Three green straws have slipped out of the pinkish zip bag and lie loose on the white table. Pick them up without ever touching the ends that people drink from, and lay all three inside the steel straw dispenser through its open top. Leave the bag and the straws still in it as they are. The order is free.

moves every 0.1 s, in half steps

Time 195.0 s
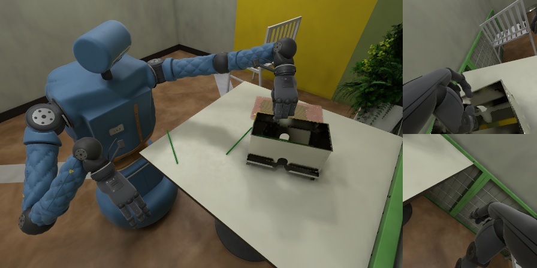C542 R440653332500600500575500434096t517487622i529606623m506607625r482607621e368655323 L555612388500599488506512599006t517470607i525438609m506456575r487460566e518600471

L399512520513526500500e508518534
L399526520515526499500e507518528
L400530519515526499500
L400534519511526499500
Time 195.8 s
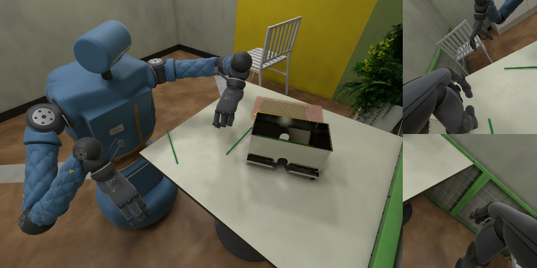C542 R440653332500600500575500434096t517487622i529606623m506607625r482607621e368655323 L515626396501600499543500591006t517470607i525438609m506456575r487460566e521609486

L404540522501526502500e501520515
L403540520501526502500e501522506
L405538519501526502500e500524500
L405538519501526502500e500522496
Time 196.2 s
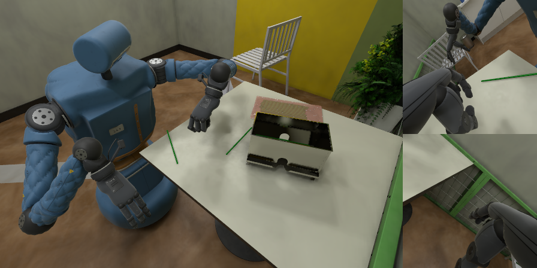C542 R440653332500600500575500434096t517487622i529606623m506607625r482607621e368655323 L491636401501600500562500579006t517470607i525438609m506456575r487460566e521613489

L403536520500526500500
L404538522501526502500
L408540520501526502500
L416542518498522501500
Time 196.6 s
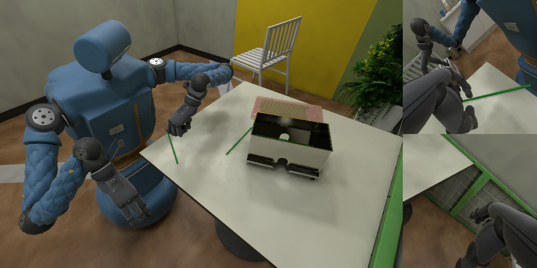C542 R440653332500600500575500433096t517487622i529606623m506607625r482607621e368655323 L470645405501600500576500565006t517470607i525438609m506456575r487460566e521618486

L426542516498520501500
L446544513501514502500e498522483
L466542508501510502500e497520490
L484524503
